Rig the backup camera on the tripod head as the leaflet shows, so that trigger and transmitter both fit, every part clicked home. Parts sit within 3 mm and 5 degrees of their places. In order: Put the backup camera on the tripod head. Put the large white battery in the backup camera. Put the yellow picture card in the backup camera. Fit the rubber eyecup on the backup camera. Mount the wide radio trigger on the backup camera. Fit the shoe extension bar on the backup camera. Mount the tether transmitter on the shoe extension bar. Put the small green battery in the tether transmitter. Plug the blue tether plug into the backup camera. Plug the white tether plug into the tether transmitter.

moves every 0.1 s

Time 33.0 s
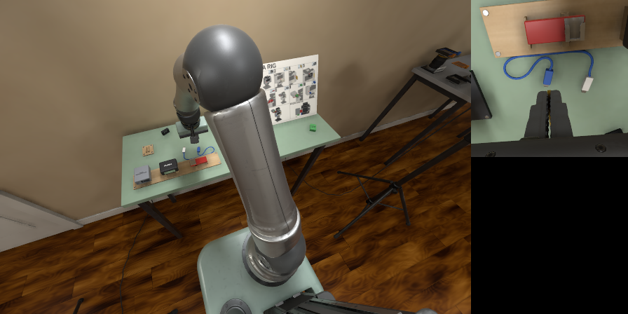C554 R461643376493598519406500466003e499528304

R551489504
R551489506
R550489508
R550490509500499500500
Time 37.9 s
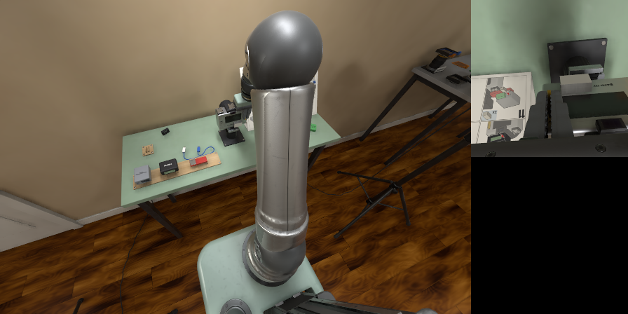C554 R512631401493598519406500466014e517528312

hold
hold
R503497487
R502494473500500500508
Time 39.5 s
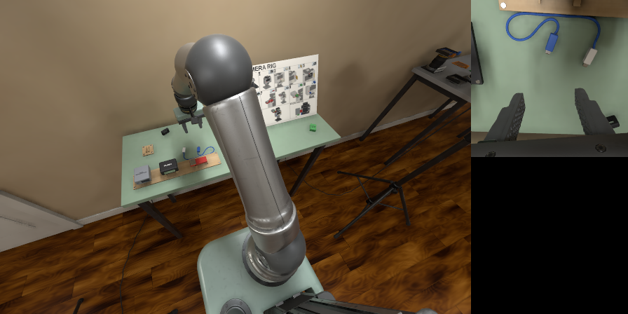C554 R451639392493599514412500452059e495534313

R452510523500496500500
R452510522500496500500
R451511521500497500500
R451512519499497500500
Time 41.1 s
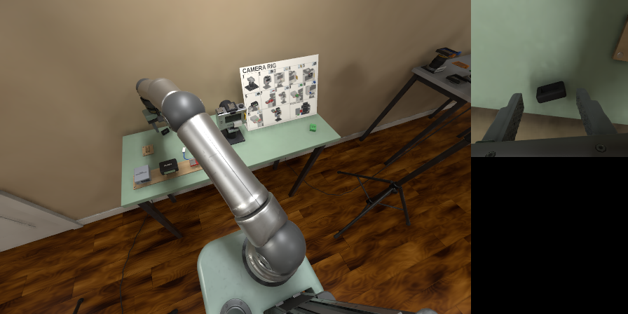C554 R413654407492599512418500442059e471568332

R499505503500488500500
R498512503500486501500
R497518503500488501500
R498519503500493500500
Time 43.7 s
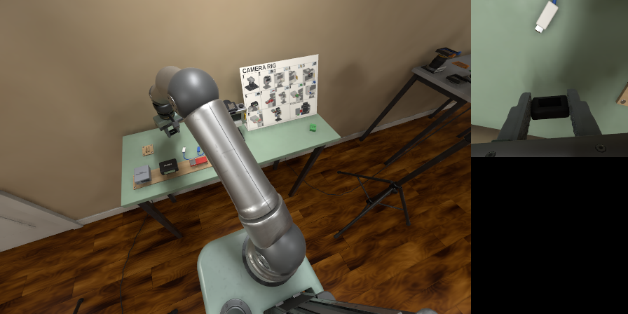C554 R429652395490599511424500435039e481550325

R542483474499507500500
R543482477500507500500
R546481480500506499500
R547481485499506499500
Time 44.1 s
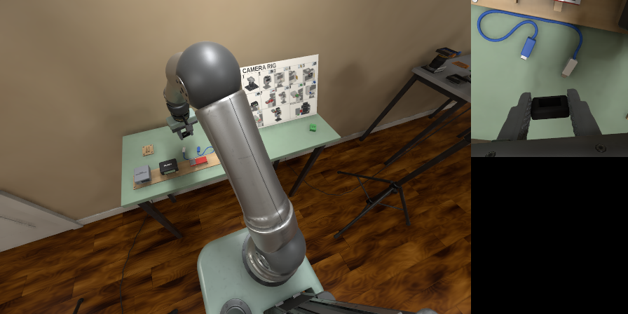C554 R448644385491599512418500443039e492535314

R548481491499507500500
R549481496499507500500
R549480499500507499500
R549480503500507499500
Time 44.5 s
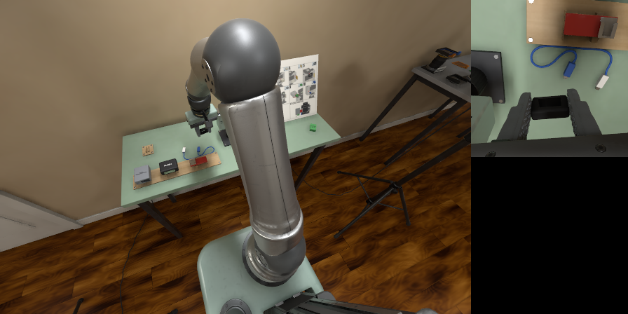C554 R470636382493599513412500452039e504527306

R549481505500507500500
R549481508499507500500
R547482509500506500500
R542484511500505499500
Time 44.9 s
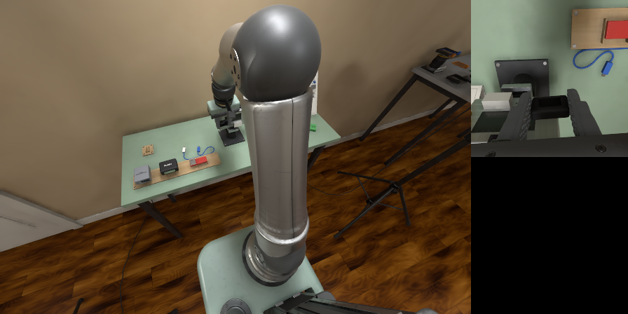C554 R491627385494599513408499461039e513524301

R535486512500505499500
R520492514
R506498514500502500500
R499501508
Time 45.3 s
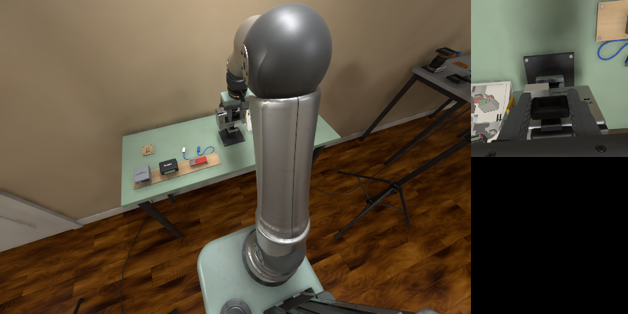C554 R501623391495599513406500466039e515524303

R499500503
hold
hold
hold
R499500501500499500500
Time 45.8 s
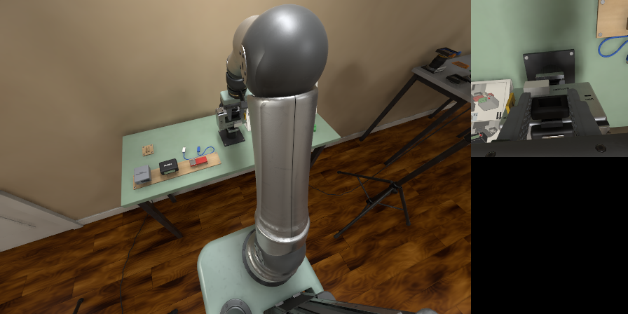C554 R501623392495599513406500466039e515524304

R498500503
R498500505
R498500505
R498500505
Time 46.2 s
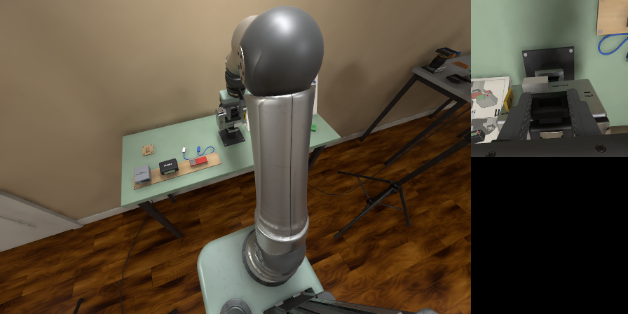C554 R500623393495599513406500465039e514525305

R498500505
R498500506
R498500506
R498500506
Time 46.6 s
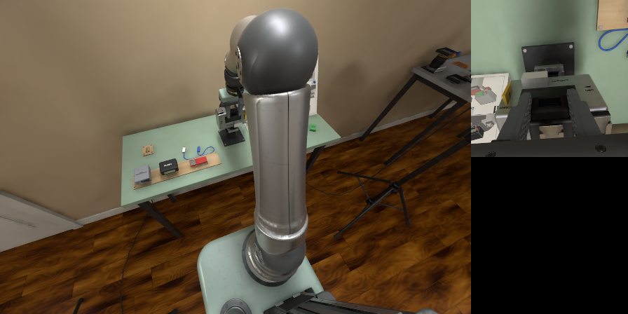C554 R499623396495599513406500466039e513526307

R497500507501500501500
hold
R500501501500500500500
hold
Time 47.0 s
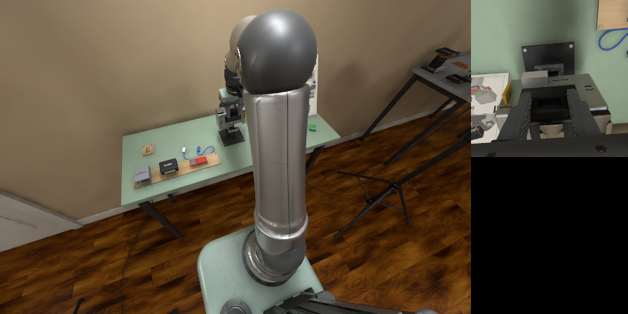C554 R499623396495599513406500465039e513526308

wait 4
R500500500
hold
hold
hold
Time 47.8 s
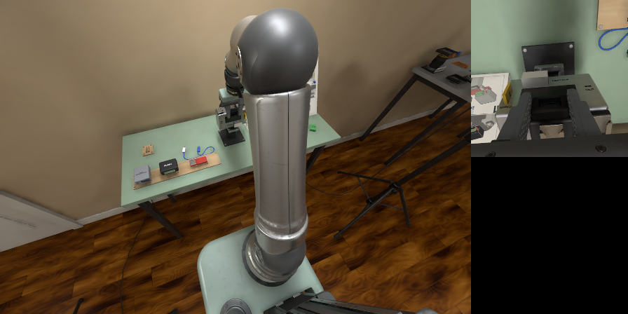C554 R499623396495599513406500466039e514526307

R500500500500500500511
hold
hold
hold
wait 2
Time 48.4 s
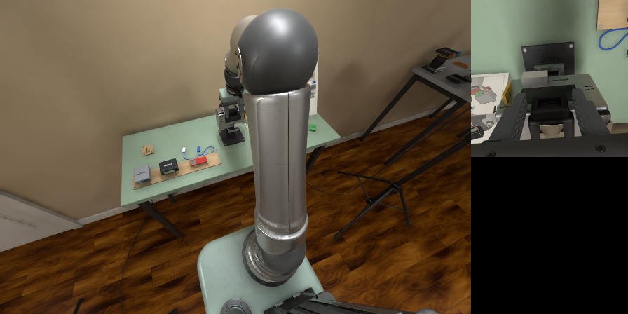C554 R499623396495599513406500466050e514526307

R502494488
R500490476500500500510
R485495471
R467506472499500500510
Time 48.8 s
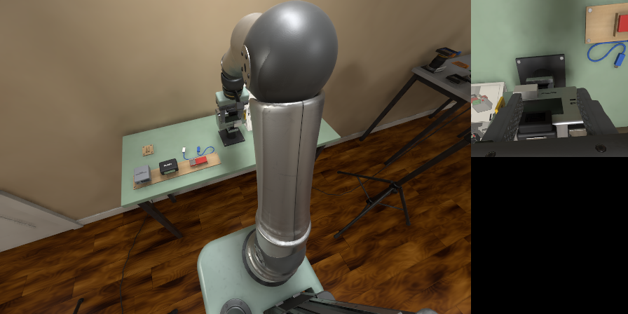C554 R495622386495599513406500466068e515523300

R458513474
R456514475499500499509
R455515475
R455515475499500500508
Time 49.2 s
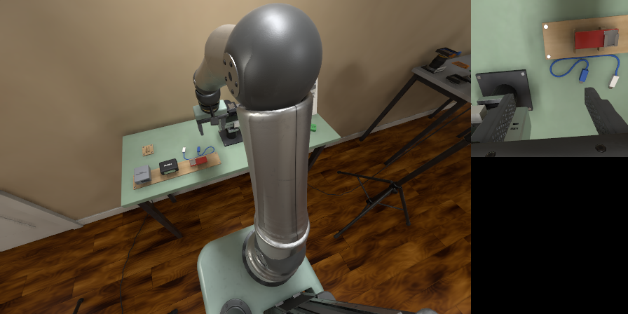C554 R475628374496599512406500466085e510523297

R456515476498500500500
R456515476499500500505
R455515476499499500500
R456514476
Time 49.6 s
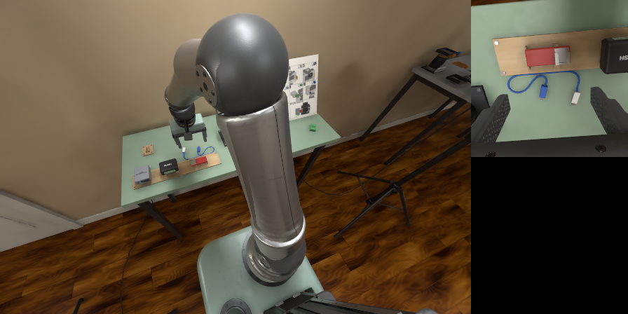C554 R456635364496599510406500465090e503525297

R456515476499500500500
R455515475
R457516477499500500500
R462517480499500500500
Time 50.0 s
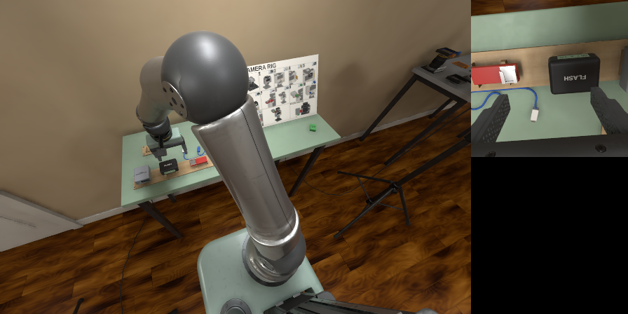C554 R437641353497600509406500465090e493528298

R474520487
R486521494
R495513499
R499504500
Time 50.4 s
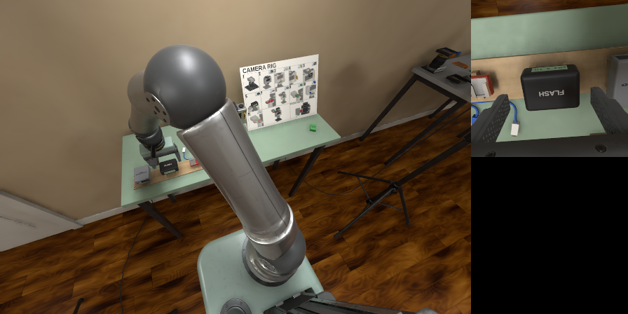C554 R431648351497600508406500465090e486532300

hold
hold
R499511500
R499521500
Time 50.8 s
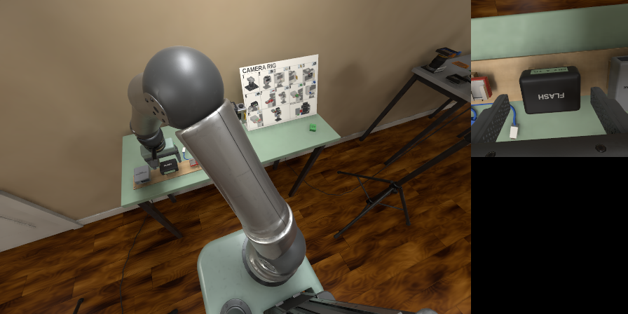C554 R431652351497600508406500465090e485533301

R498525501499500499500
R499522501
R499518501
R500513501
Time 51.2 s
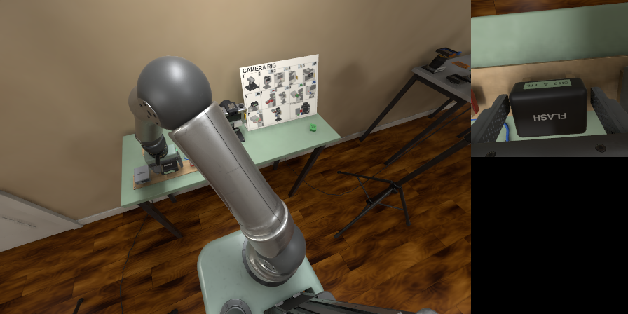C554 R430660351498600508406500465090e480537304

R500509501
R500506501
hold
hold
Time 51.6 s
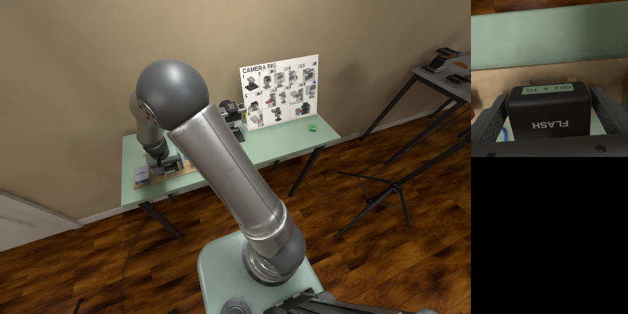C554 R430663352497600508406500465090e479539306

R500500500500500500460
R500500500500500500460
R500500500500500500460
R500500500500500500490
R500500500500500500490
R500500500500500500490
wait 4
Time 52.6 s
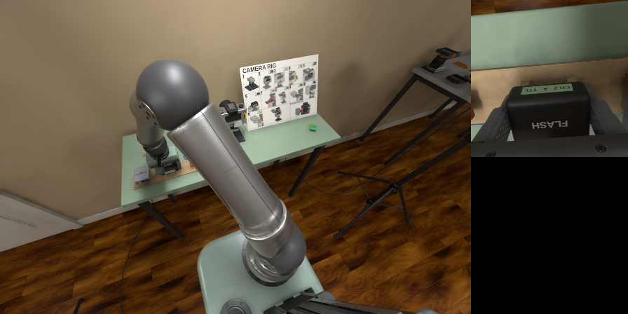C554 R430663352497600508406500465072e479539306

R501489500
R504478502
R516469508
R529466514
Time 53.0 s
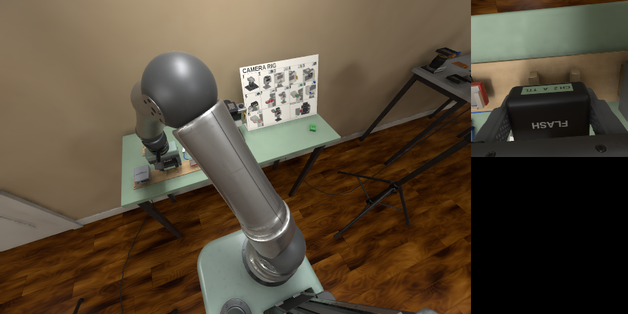C554 R434654353498600508406500465072e484534303

R537464517
R538465517
R539465517
R539466517
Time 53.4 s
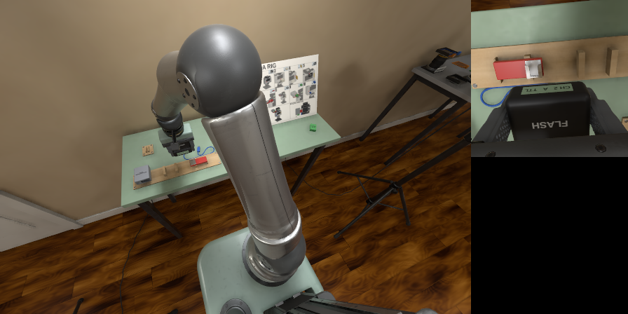C554 R450639361497600508406500465072e498527300

R540466517
R540466516
R541468517
R542472520
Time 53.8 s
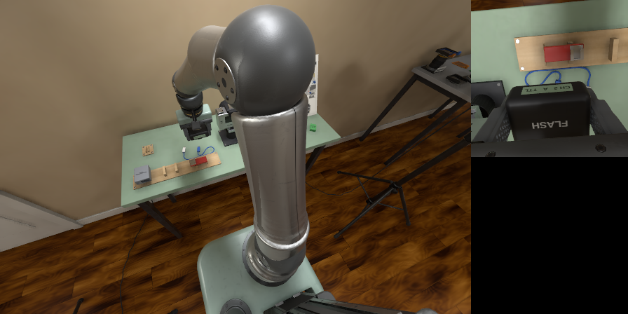C554 R468624368497600508406500465072e509522295

R543478524
R543483528
R543488531
R542492533
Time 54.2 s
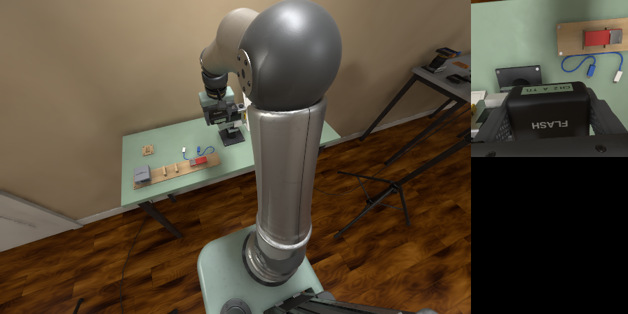C554 R487616380497600507406500465072e514522296

R537495533
R529497531
R515499525
R504501517
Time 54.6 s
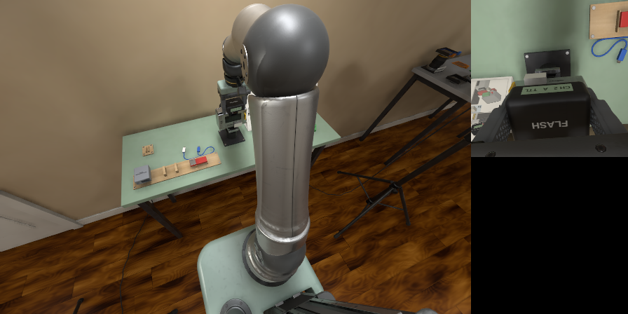C554 R499615393497600507406500465072e515525305

R499501508500500500500
R499500503
hold
hold
R499500501
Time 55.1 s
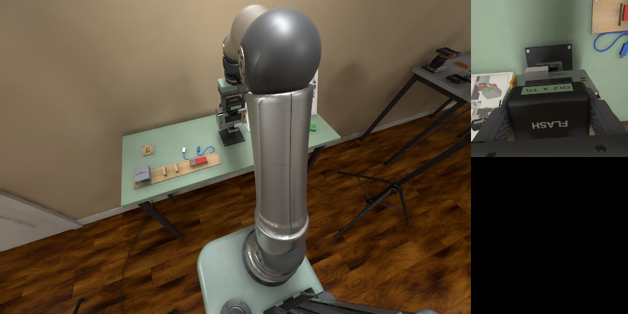C554 R499615395497600507406500465072e514526307

R498501503
R498502504
R498501505
R498501505
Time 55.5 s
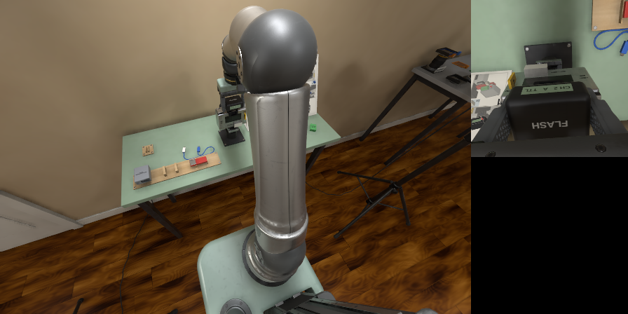C554 R498615397497600507406500465072e514527309

R499502503
R499502502
R499501503
R498500505
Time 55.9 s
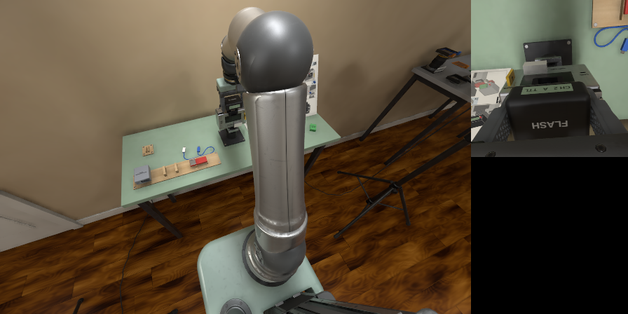C554 R498616398497600507406500465072e513527310

R498500506
R498500506
R498500505
R497500505
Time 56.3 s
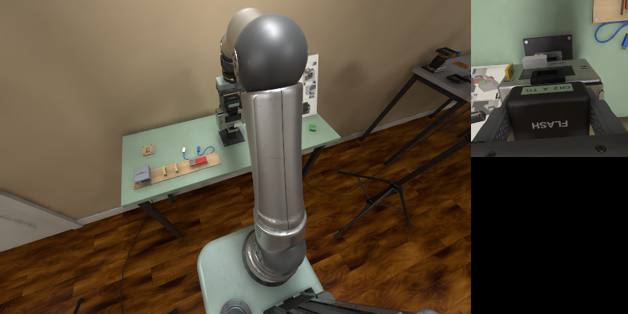C554 R497616401497600507406500465072e512528312

R497500505
R497500505
R497500505
R497500506501500501500
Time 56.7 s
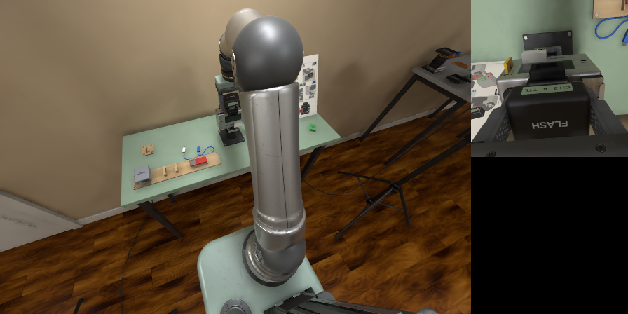C554 R496616403498600507406500465072e512530314

R497500506502500501500
R496500507
hold
R499500501500500500500
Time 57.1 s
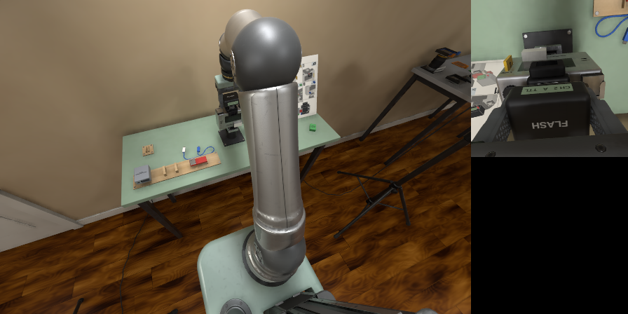C554 R496616404497600508406500465072e511530315

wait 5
R500500500
hold
hold
hold
R500500500500500500513
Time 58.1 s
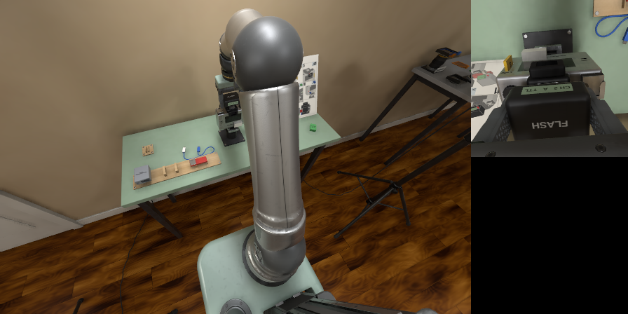C554 R496616403497600508406500465072e512530314

hold
hold
hold
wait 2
R504496489
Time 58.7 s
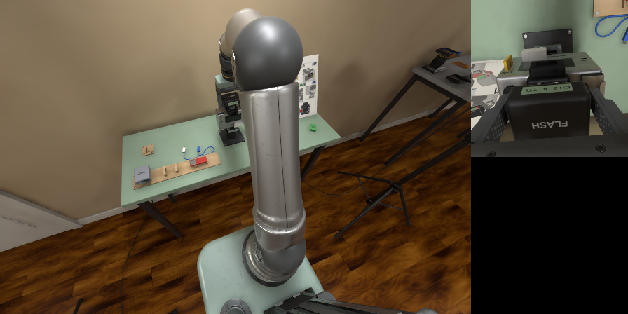C554 R496616403497600508406500465085e512530314

R507493476500501500500
R507494466500506500500
R505502463499511500500
R498512468499518501500
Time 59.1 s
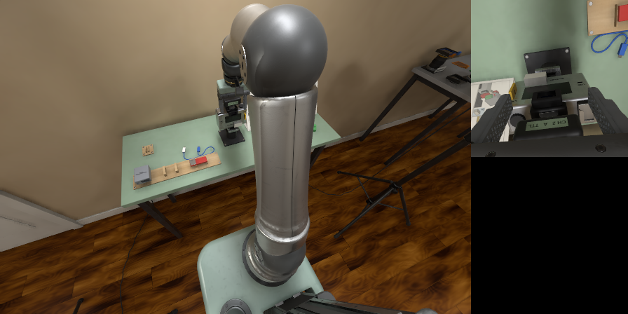C554 R499615390498600508404500474085e515524303

R491521474498524501493
R487526479498527501500
R486526480498527500491
R484526481498526500500
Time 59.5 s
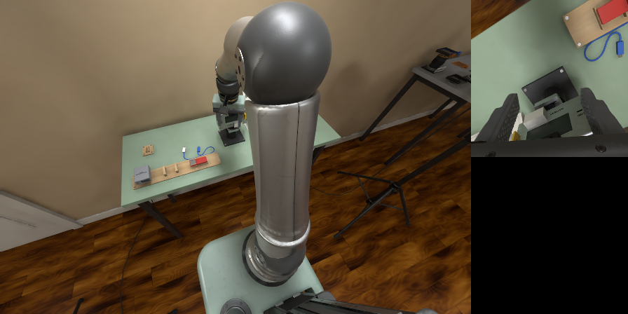C554 R494625380499600506401499512069e513523299

R482527483499527501491
R481525484499527501500
R479523485499527501495
R476520486499527501500
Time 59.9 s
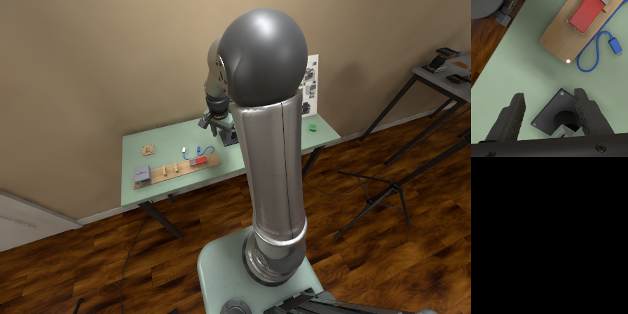C554 R486636373500600504414498551055e507524300

R474518486498526501500
R471515487498526501500
R470513488499527501500
R470511488499526501500
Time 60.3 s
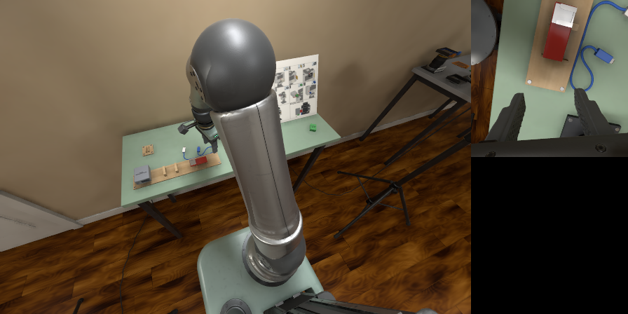C554 R473643367500600502441499581055e499527301

R472512489499523501497
R479516492499517501500
R488519496499510500500
R496512499
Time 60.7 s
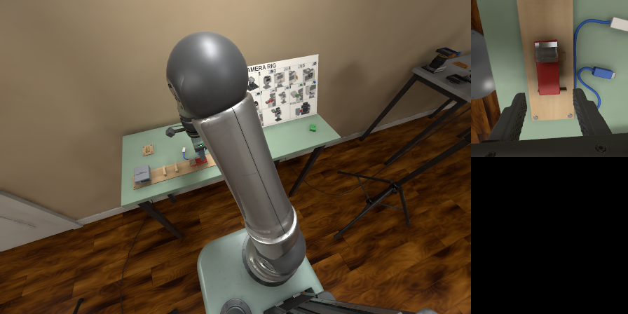C554 R464650363500600500465500594052e492530303

R499504500
hold
hold
hold
hold
